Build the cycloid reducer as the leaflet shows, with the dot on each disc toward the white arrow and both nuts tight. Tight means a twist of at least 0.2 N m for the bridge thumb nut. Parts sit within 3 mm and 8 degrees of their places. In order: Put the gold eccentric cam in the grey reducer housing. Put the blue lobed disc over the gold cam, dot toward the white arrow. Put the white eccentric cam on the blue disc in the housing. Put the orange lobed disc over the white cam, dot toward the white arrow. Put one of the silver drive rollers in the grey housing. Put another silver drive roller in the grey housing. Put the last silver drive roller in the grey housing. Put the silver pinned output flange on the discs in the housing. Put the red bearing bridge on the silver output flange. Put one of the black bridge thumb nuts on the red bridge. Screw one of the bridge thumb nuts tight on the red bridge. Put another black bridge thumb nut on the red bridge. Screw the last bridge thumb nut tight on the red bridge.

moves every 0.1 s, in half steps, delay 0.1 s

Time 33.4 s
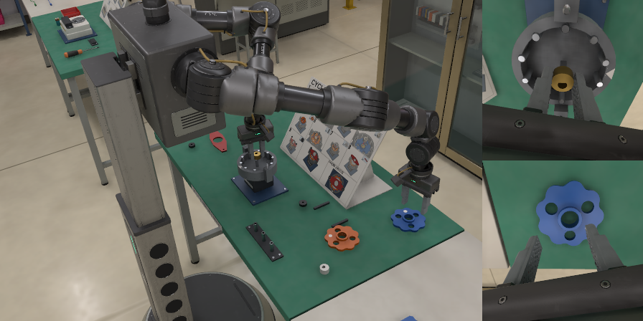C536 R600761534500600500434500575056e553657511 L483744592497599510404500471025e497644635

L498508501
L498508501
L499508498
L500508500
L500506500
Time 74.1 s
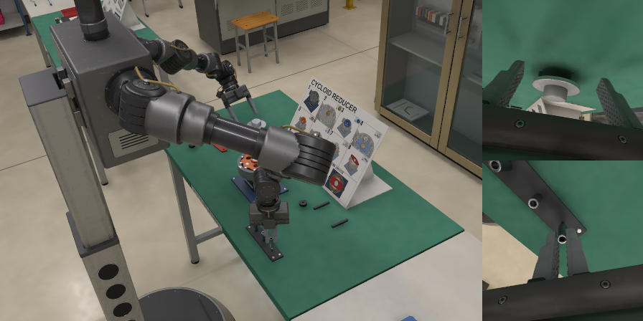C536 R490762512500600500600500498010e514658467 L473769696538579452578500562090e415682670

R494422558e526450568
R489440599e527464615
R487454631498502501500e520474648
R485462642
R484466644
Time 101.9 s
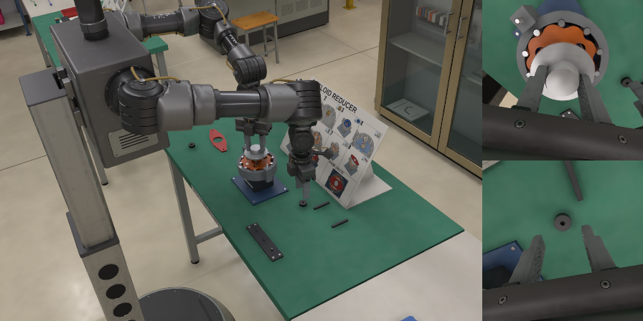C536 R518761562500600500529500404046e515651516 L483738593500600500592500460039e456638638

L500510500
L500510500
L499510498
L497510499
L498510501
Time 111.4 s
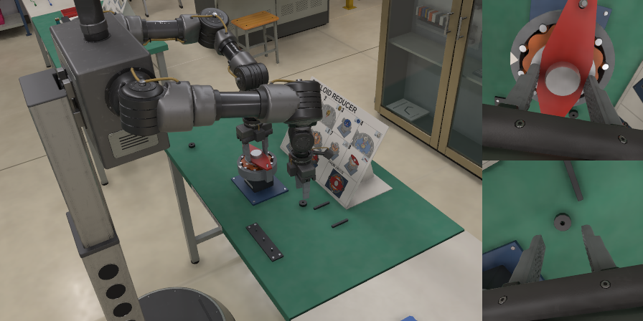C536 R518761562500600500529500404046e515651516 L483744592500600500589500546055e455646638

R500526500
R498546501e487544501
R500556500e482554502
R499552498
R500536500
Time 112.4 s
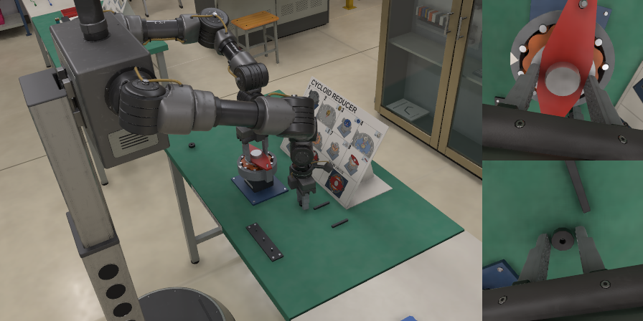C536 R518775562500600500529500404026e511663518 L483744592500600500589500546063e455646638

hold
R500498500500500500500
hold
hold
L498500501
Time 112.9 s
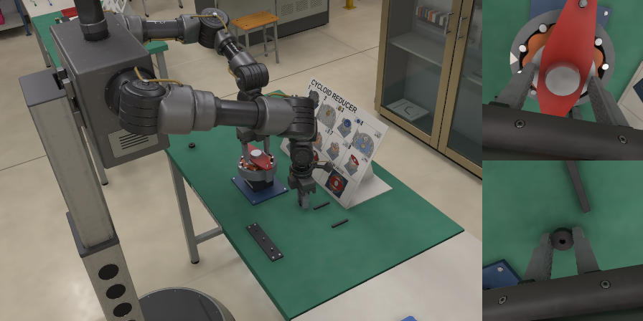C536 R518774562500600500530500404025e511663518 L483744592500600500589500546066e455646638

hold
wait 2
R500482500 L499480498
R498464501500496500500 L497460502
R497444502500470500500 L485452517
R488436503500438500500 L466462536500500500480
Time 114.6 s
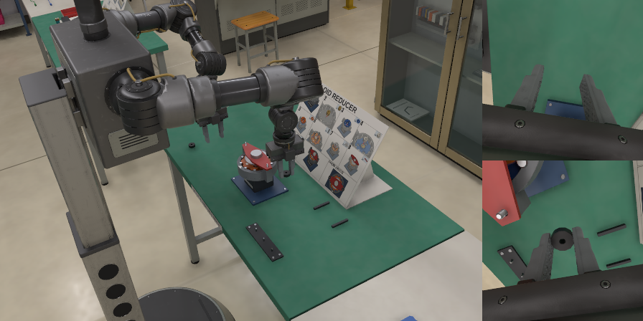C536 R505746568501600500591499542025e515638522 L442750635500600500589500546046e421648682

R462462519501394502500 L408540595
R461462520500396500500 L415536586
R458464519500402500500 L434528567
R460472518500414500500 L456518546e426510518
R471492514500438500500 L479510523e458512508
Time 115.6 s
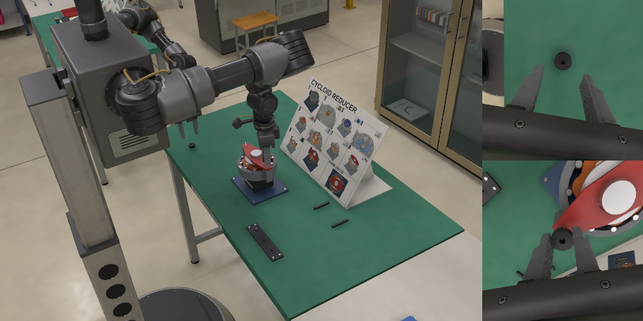C536 R491737576500600499490501599025e510627534 L418761660500600500589500546046e386653697

hold
hold
R502502499
R502504499
R500508500
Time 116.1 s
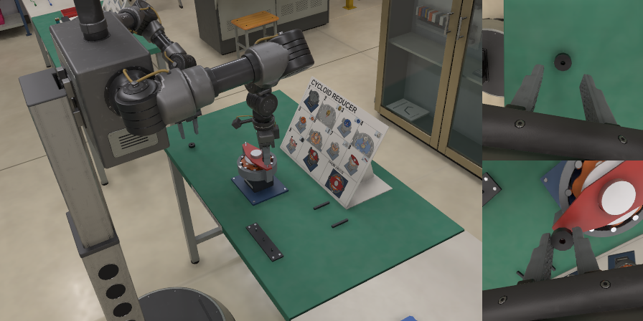C536 R491737576500600499490501599025e510627534 L417762660500600500589500546046e386653697

R500508500
R500510500502500499500
hold
R501504497
R502502499
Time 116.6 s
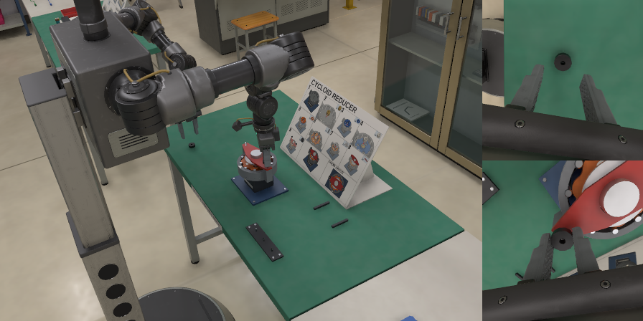C536 R491739576501600500490500599025e510629534 L417762660500600500589500546046e386653697

hold
R499500503
R497500502
hold
R496500498
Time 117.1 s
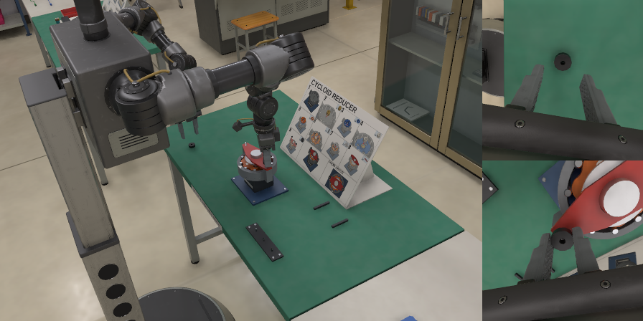C536 R491739576501600500490500600025e510629534 L417762660500600500589500546046e386653697

R499502498
R499504498
R500508500
R500510500
R500500500
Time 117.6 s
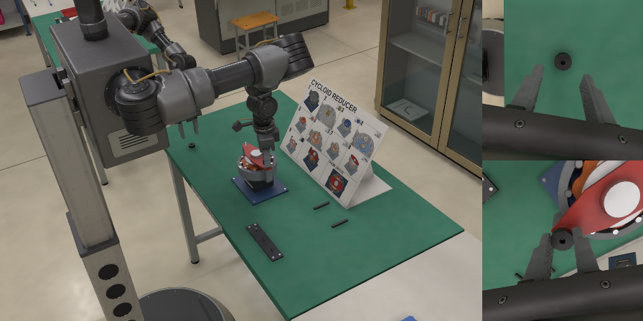C536 R491739576501600500490500600025e510629534 L417761660500600500589500546046e386653697

hold
hold
hold
hold
hold
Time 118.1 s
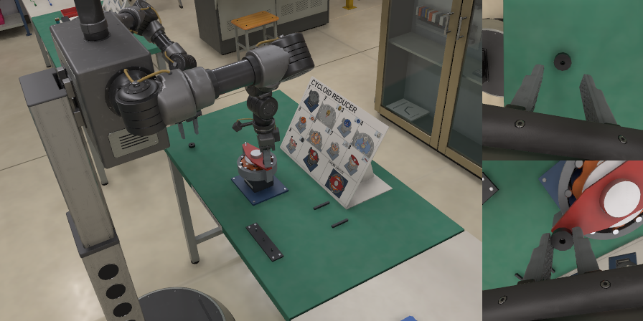C536 R491739576501600500490500599025e510629534 L417762660500600500589500546046e386653697

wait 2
R497502499
R498502501501498502500
R499502503501496502500
R501502502
R502502499500498500500
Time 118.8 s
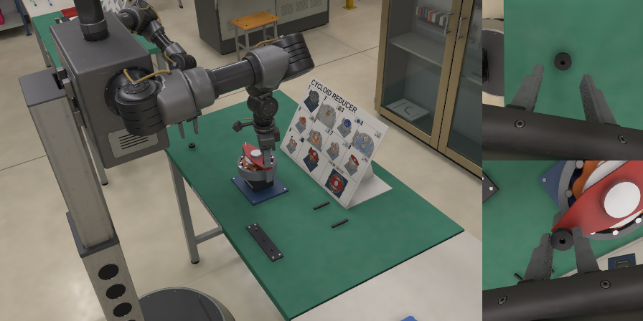C536 R491739576500600500488500599025e510629534 L417761660500600500589500546046e386653697

R501502497500500500500
R500502496500504500500
R496500498500506500500
R496500500500506500500
R497500502
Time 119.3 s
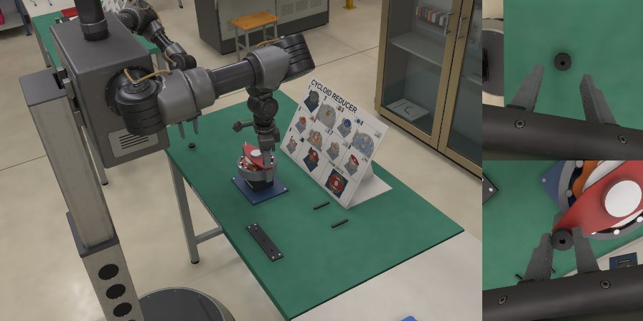C536 R491740576500600500491500600025e511629533 L417762660500600500589500546046e386653697

R498500504
R500500504
R504500502500496500500
R500500500
R499502498
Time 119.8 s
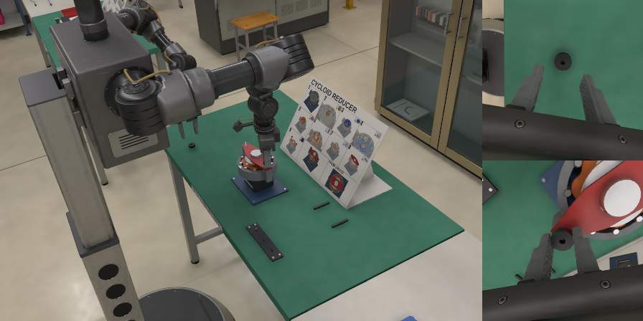C536 R492740576500600500490500600025e510630534 L417761660500600500589500546046e386653697

R497504499
R499506498
hold
hold
hold
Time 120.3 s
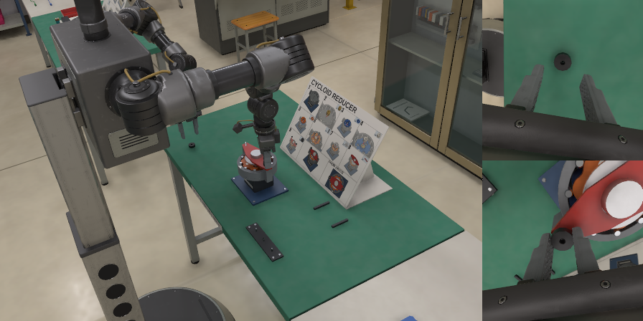C536 R492741576500600500490500600025e510630534 L417762660500600500589500546046e386653697

R498500501501546502500
R498500501501592502500
R498500501500616500500
R498500501500618500500
R500500500500618500500
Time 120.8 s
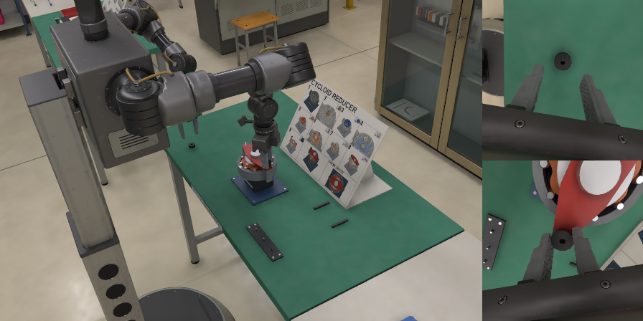C536 R492741576500600500548500588025e511634532 L417761660500600500589500546046e386653697

R500500500500618500500
R500500500500616500500e506522482
R500500500500618500500
R500500500500618500500
R500500500500618500500
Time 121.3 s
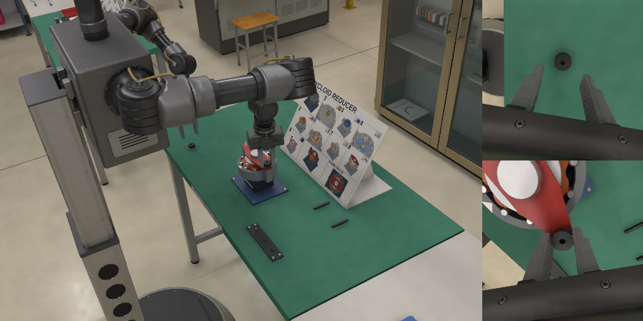C536 R491741576500600500600500503025e512641528 L417761660500600500589500546046e386652697

R500500500500616500500
R502500499500616500500
R502500499500618500500e501506497
R502500499500618500500e499498503
R502500499500616500500
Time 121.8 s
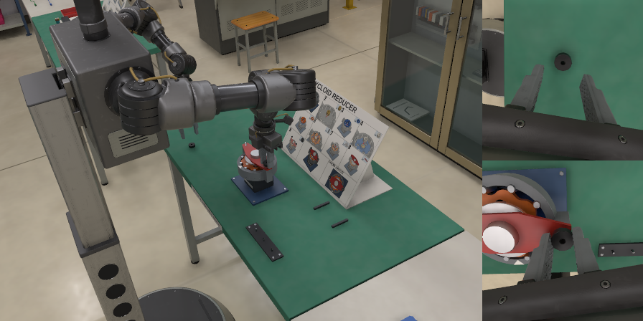C536 R491741576500600500554500416025e513647525 L417762660500600500589500546046e386653697

R502500499500616500500e500498500
R501500497500618500500
R501500497500618500500e501492502
R501500497500616500500e499498503
R501500497500618500500e499498503
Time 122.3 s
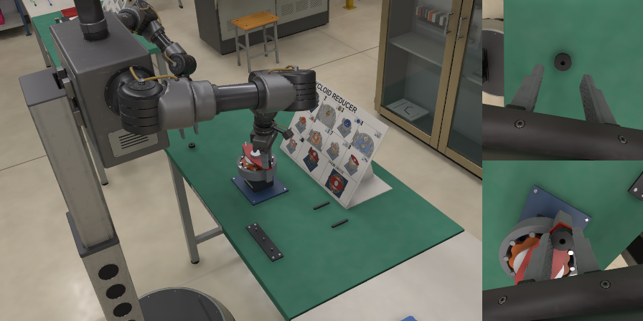C536 R491741576500600500456500410025e513647525 L417762660500600500589500546046e386653697

R501500497498618501500e499498503
R501500497498616501500
R499500498500618500500e500500500
R499500498500618500500e499496503
R499500498498618501500
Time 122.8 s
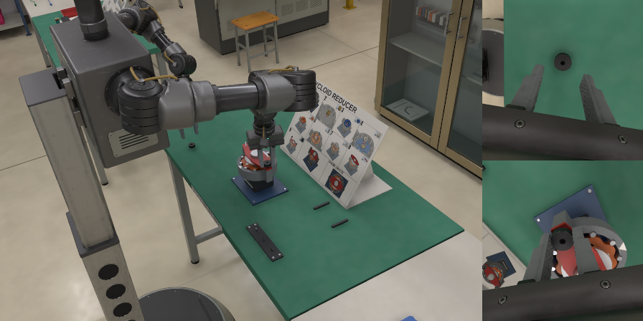C536 R491741576500600501400500492025e513647525 L417761660500600500589500546046e386653697

R499500498498610501500e499498503
R499500498500572500500
R499500498500530500500
hold
hold
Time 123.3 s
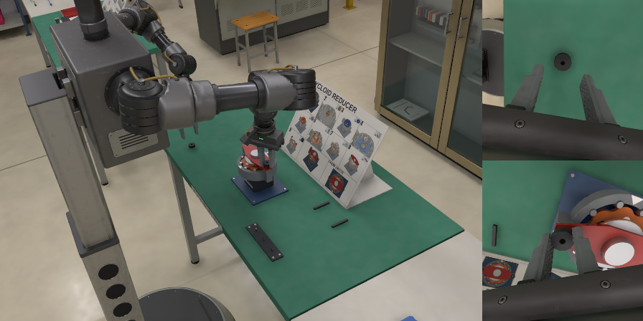C536 R491741576500600500415500552025e513646525 L417762660500600500589500546046e386653697

R499500498500500500515
R499500498500500500508
hold
hold
R499498498500490500500
R500500500500452500500e500484507
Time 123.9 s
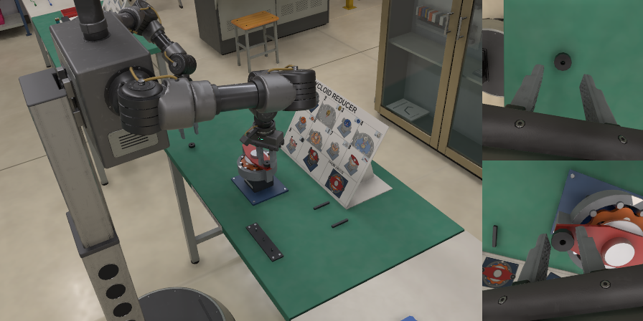C536 R491741576500600500415500552033e513647525 L417761660500600500589500546046e386653697

R500500500500408500500
R500500500500384500500
R499498498500378500500e499472513
R500498500500378500500
R499500498500378500500
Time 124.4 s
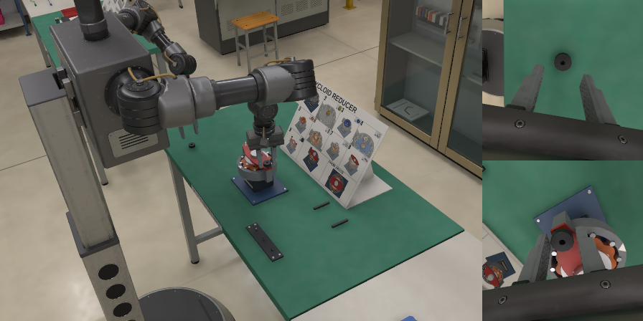C536 R491741576500600500404500471033e513642527 L417762660500600500589500546046e386653697

R499500498500376500500e494470518
R500500500500378500500
R501498502500376500500
R500500500500378500500
R500498500500376500500e497488507 Le500502500
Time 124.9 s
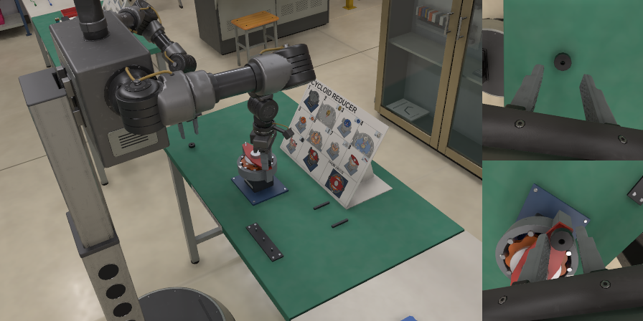C536 R491741576500600500481500402033e511634531 L417762660500600500589500546046e386652697

R499500498500378500500
R502500499500378500500e501500497 Le500502500
R502498499500376500500
R499500498500378500500e502504496 Le502500499
R500500500500380500500
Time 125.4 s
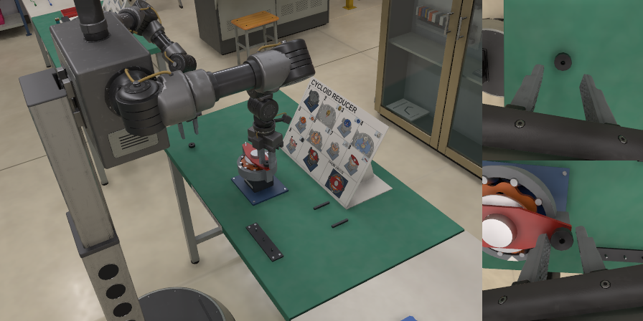C536 R491741575500600500578500437033e511632533 L417761660500600500589500546046e386653697

R499502498500378500500e502506496 Le502500499
R500500500500376500500e501500497 Le500500500
R499500498501378502500e502502496
R500498500500378500500e500498500 Le502500499
R500500500500378500500e501502497 Le502500499
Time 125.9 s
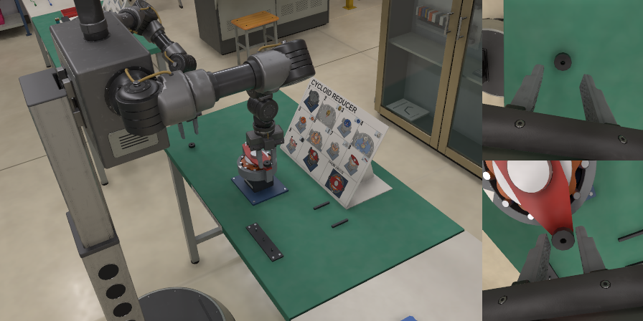C536 R491741575500600500593500538033e511632532 L417762660500600500589500546046e386652697

R498500501500378500500e500500500 Le502500499
R500500500500380500500e500502500
R500498500500384500500
R500500500500418500500
R500500500500456500467
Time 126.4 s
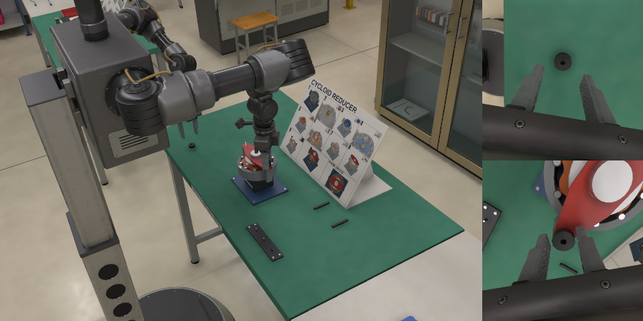C536 R491741576500600500514500599033e511632533 L417761660500600500589500546046e386652697

R500500500500484500500
hold
hold
hold
hold
R501500497500508500500
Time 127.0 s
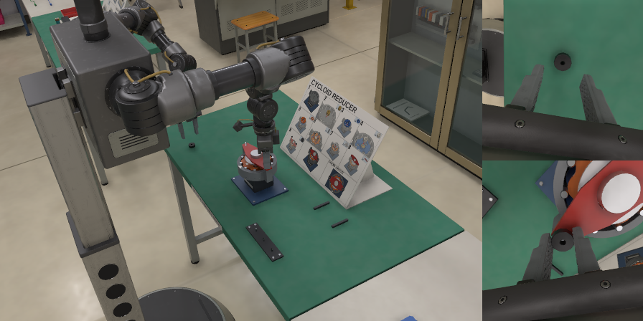C536 R491741576500600500502500600026e510631533 L417762660500600500589500546046e386652697

R501500497500546500500
R501500497500588500500
R501500497500612500500
R501500497500618500500
R501500497500618500500
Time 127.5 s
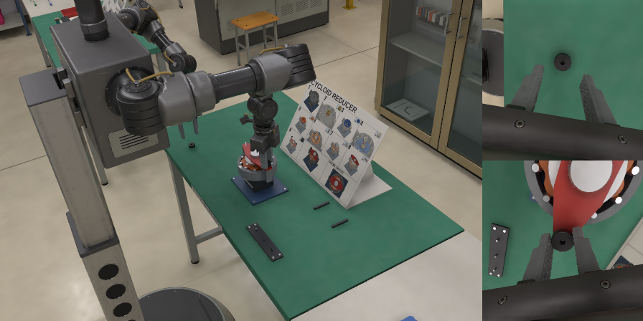C536 R491741576500600500559500581026e511634531 L417762660500600500589500546046e386652697

R501500497500618500500
R500500496500618500500
R500500496500618500500
R500500496500618500500e501524490
R498500497500618500500
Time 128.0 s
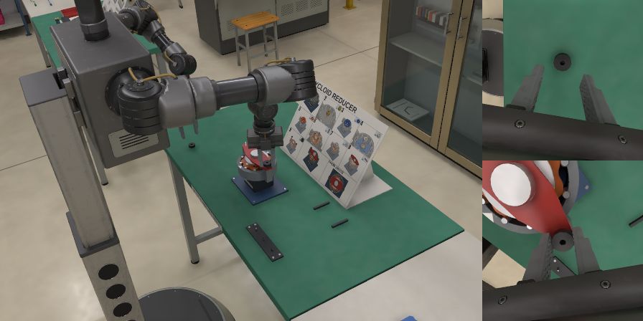C536 R491741576500600500600500491026e513642527 L417762661500600500589500546046e386652697

R498500497500618500500
R498500497500618500500
R498500497500616500500e501504497
R498500497500616500500
R498500497500618500500e501504497
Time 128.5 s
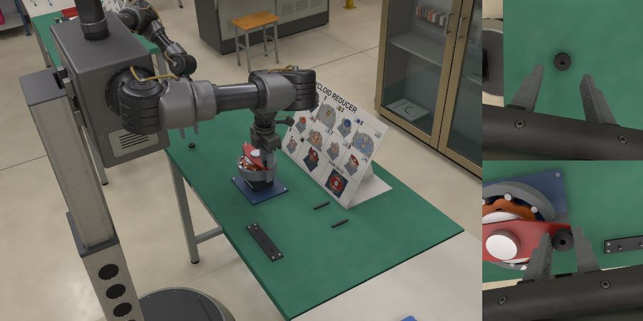C536 R492741576500600500543500410026e513647525 L417762660500600500589500546046e386652697

R498500497500618500500e500500500
R498500497500616500500e500500500
R496500498500618500500e501492502
R496500498500618500500
R497500499500618500500e500498500
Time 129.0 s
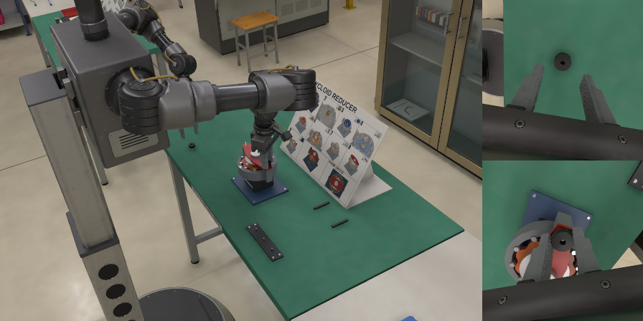C536 R492741576500600500445500417026e513647525 L417762660500600500589500546046e386652697

R497500499500616500500e500496500
R497500499500618500500
R499500498500618500500e500502500
R499500498500616500500e502496499
R499500498500616500500
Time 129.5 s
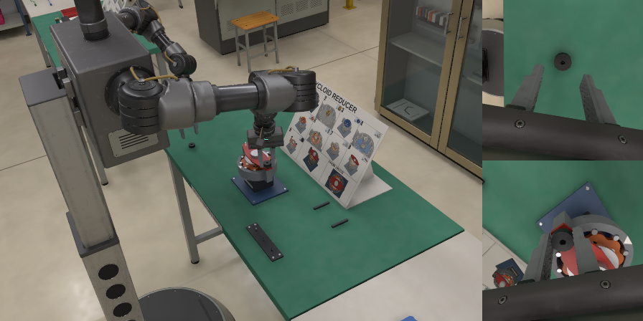C536 R491741576500600500400500504026e513647525 L417762660500600500589500546046e386652697

R499500498500610500500e500512496
R499500498500574500500
hold
hold
hold
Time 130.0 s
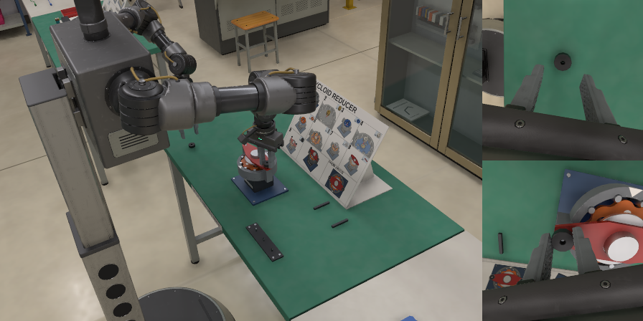C536 R491741576500600500422500562026e513648524 L417762660500600500589500546046e386652697

R499500498500500500514
R499500498500500500507
hold
hold
R500500500500474500500
R501500502500428500500e499482510
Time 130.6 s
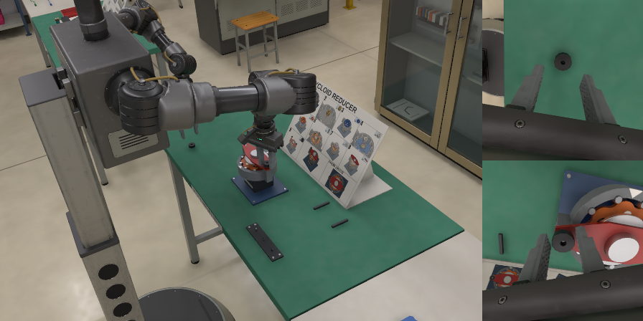C536 R491741575500600500418500558033e513648524 L417761660500600500589500546046e386652697

R501498502500392500500
R500498500500380500500
R500500500500378500500e500468512
R500500500500378500500
R500498500500378500500
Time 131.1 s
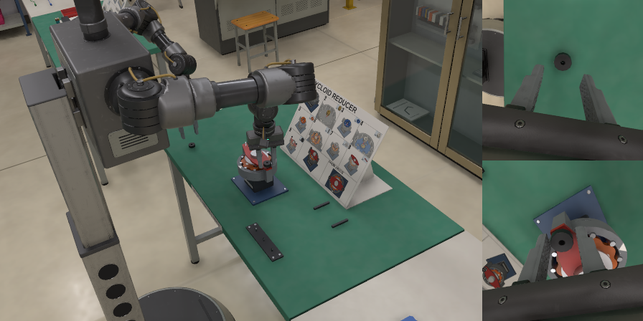C536 R491741576500600500404500472033e513643527 L417762660500600500589500546046e386652697

R500498500500378500500
R500500500500378500500e494470518
R500500500500376500500
R500500500500376500500
R500498500500376500500
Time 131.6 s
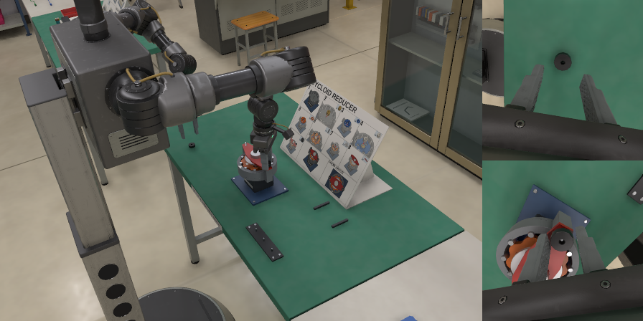C536 R491741576500600500480500402033e512636531 L417761660500600500589500546046e386652697

R499500498500380500500e496490505
R500500500501378502500e500496500 Le502500499
R500500500501378502500e501502497
R502498499500378500500e502498499 Le502498499
R502500499502378499500e500498500
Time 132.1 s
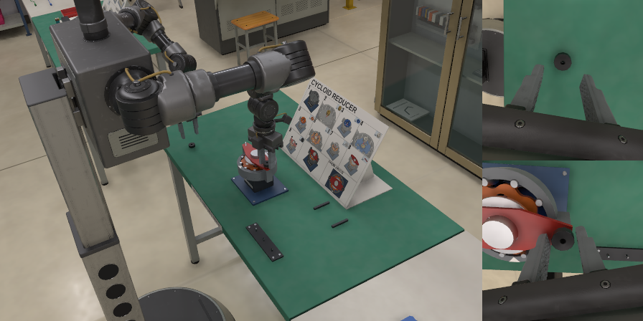C536 R491741576500600500576500436033e511633532 L417761660500600500589500546046e386652697

R500500500500378500500e500500500 Le500502500
R500498500500378500500e500500500
R497500499500378500500e500500500 Le498500501
R500500500500378500500e502500499 Le502500499
R500500500500378500500e499500503
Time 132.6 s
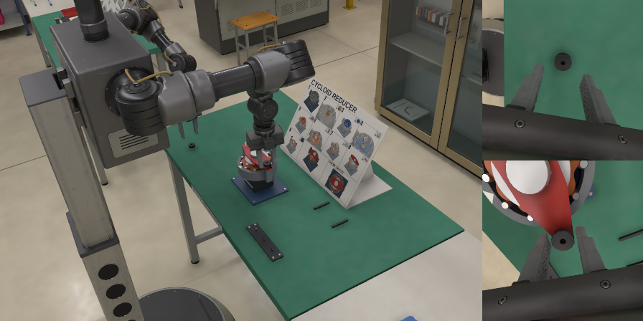C536 R491741576500600500589500546033e511633532 L417761660500600500589500546046e386652697

R499500498500378500500e502500499 Le500500500
R500500500500378500500e502504496 Le500498500
R500500500500400500500e501506494 Le500498500
R500500500500436500500
R502498499500472500467
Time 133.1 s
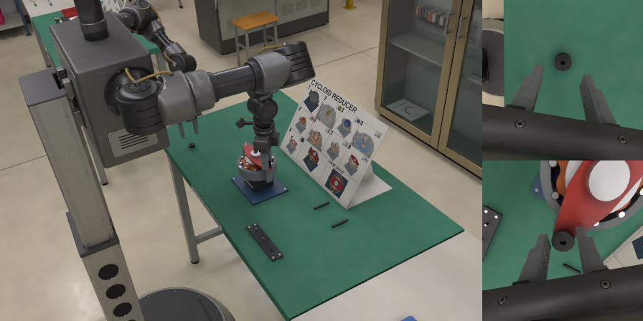C536 R491741576500600500522500598033e511633532 L417762660500600500589500546046e386652697

hold
R499500498500498500500
R499500498
hold
hold
R499500498500526500500
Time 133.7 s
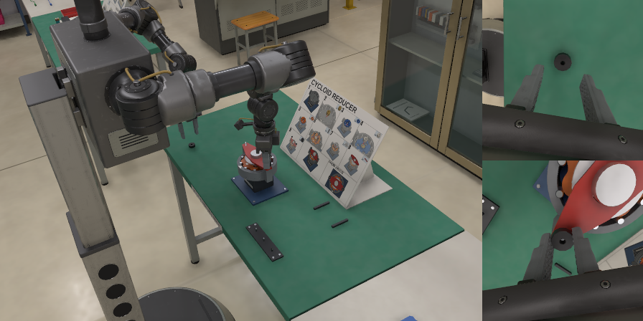C536 R491741576500600500515500599024e511633532 L417762660500600500589500546046e386652697

R499500498500568500500
R499500498500602500500
R499500498500616500500
R499500498501618502500
R499500498501618502500
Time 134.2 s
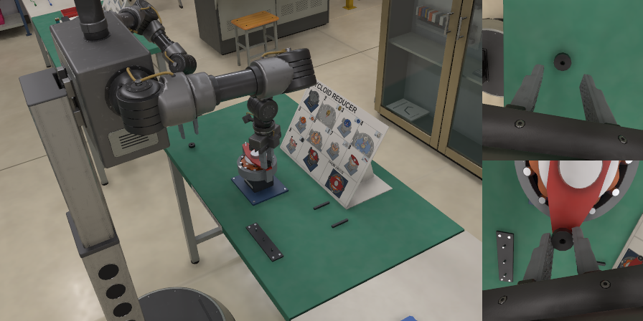C536 R491741576501600500569500573024e512637530 L417762660500600500589500546046e386652697

R499500498500618500500
R499500498500616500500
R499500498500618500500e500522493
R499500498500616500500
R499500498500618500500
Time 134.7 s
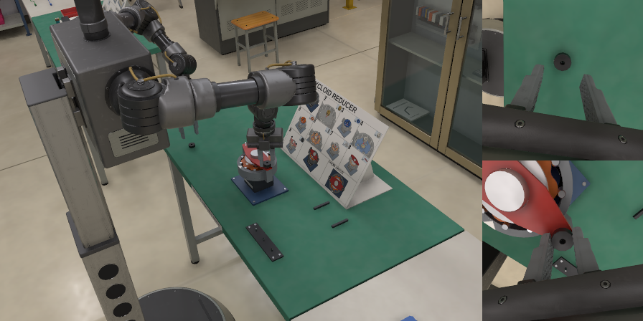C536 R491741576500600500598500478024e513644526 L417762660500600500589500546046e386652697

R499500498500616500500e499510498
R499500498500616500500e500500500
R499500498500618500500e500498500
R499500498501618502500e500500500
R499500498501616502500
